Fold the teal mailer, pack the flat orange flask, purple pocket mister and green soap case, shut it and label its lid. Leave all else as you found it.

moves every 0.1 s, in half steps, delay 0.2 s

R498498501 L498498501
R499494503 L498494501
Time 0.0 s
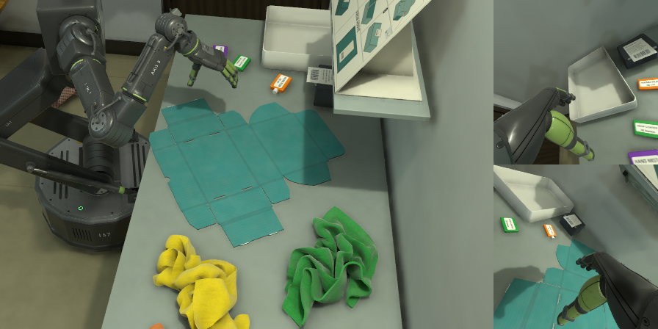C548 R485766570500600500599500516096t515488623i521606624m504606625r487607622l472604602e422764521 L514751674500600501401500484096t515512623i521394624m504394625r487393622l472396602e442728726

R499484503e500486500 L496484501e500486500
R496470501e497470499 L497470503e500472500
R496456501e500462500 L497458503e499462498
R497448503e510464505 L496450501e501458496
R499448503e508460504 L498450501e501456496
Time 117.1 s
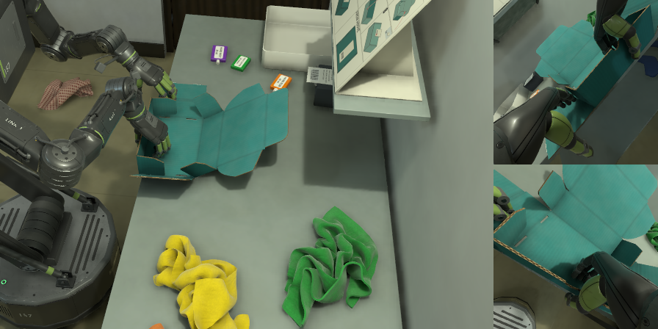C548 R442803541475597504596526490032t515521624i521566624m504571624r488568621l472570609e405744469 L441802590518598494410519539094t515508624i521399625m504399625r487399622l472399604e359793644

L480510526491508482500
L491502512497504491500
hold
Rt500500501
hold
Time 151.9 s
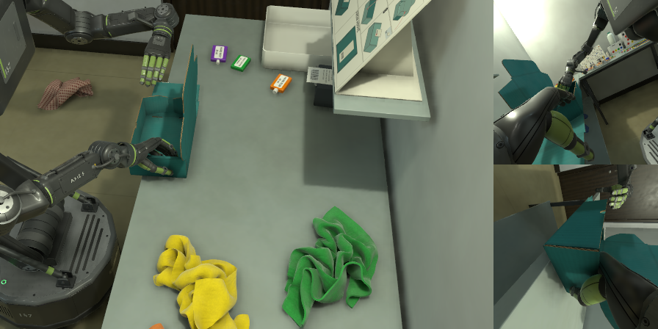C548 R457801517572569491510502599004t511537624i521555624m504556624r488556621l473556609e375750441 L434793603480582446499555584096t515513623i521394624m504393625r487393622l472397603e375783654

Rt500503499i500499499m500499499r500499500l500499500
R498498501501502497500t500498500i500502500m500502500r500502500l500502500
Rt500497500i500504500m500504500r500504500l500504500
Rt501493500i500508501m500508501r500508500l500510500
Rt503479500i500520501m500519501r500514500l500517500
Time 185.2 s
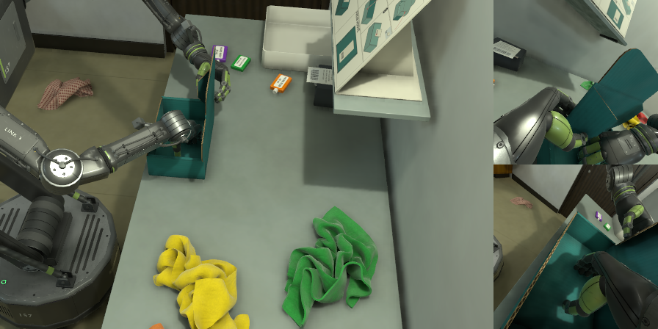C548 R465804538500600500517500599064t515508624i521589625m504585625r487589621l473591609e402754472 L486775566492535407400501509030t514486624i521441626m504441625r487441622l472440609e413729658

L501498496t501494500i500503500m500501500r500507500l500505500
Lt501488499i500503498m500500499
Lt501485499i499503498m500501499r500502499
Lt501484498i499505498m500504499r501504498l500501500
Li499508498m500505499l500503500
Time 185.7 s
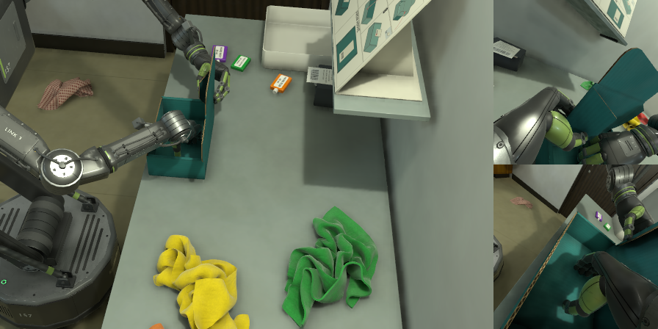C548 R465804538500600500517500599064t515508624i521589625m504585625r487589621l473591609e402754472 L486775565492535407400501509022t514484624i521447626m504446625r487448622l472448609e414729657

Lt501489498i499510497m501505499
Lt501489498i500510497m501505499r501504498
Lt501488497i500509497m500505498
R499498498500500500500 Lt500493498i500506498m500504499
L497498499r500502499l501500500
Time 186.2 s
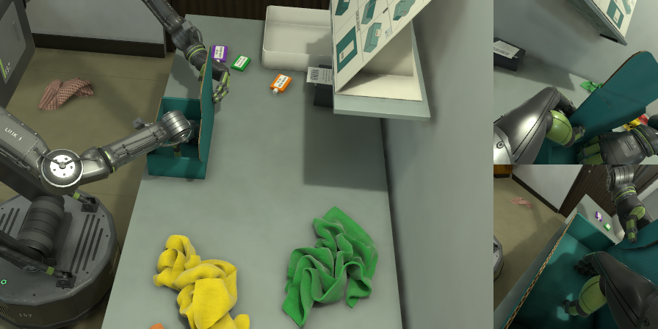C548 R465804538500600500517500599064t515509624i521589625m504585625r487589621l473591609e402754472 L486775565492535407400501509005t515471623i520453624m504451625r488451621l472451609e414729657

R498500501 Lt500492499r500501500
Li499504498
hold
R497498499500500500500
hold
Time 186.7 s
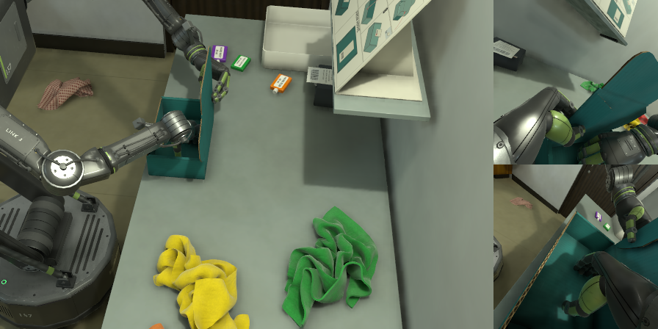C548 R465804538500600500517500599065t515507624i521587626m504587625r487589621l473591609e402754472 L486775565492535407400501509004t515472624i521454624m504453625r488452621l473451609e413729657

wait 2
Lt500494498i500503499m500502499
Rt501498500i500501500m500502500 Lt500498500i500501500m500501500
Rt500497500i500502500m500503500r500502500l500502499 Lt500501500i500499500m500499500r500499500l500499500
Rt500496500i500503500m500503500 Lt500503500i500496500m500496500r500496500l500496500
Rm500503500r500502500 Lt500505500i500494500m500494500r500493500l500494500
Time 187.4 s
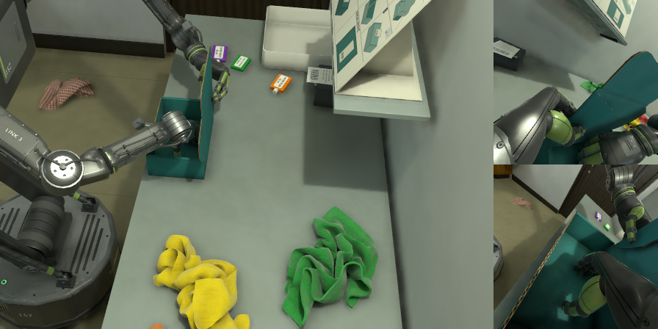C548 R465804538500600501517500599067t515506624i521588626m504588625r487589621l473591609e402754472 L486775565492535407400501509005t515473624i521452625m504452625r488452621l473451609e413729657

Lt500516499i501471499m500480500r500477501l498477500
Lt500528498i502455495m500468501r500467501l500471501
Lt500528497i499468498m500475500r500473500l499476501
L497498499t501520497i499488501m500486500l501487499
Lt502507499m500493499l500492499
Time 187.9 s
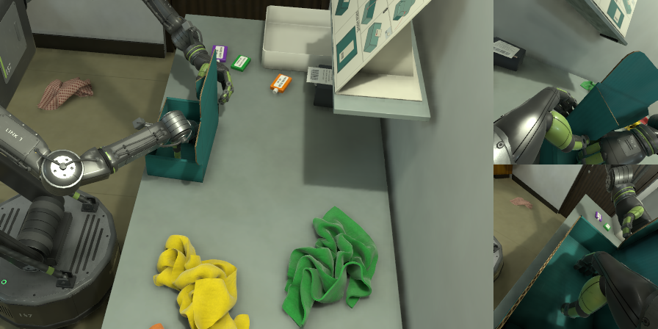C548 R465804538500600500517500599073t515503624i521590626m504591625r487591621l473589609e402754472 L486775565492535407400501509061t515497624i522417623m504425626r488422622l472423611e413729657

Lt502494502i500503502
Lt501490503
hold
Lt499495501
Ll500499500
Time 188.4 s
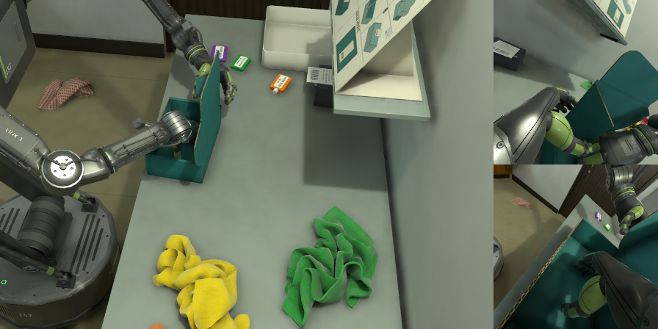C548 R465804538500600500517500599073t515503624i521590626m504591625r487591621l473589609e402754472 L486775565492535407400501509073t516502624i521414626m504414625r488414621l472412610e413729657

hold
Ll500501500
Ll500501500
hold
Rm500499500 Ll500500499
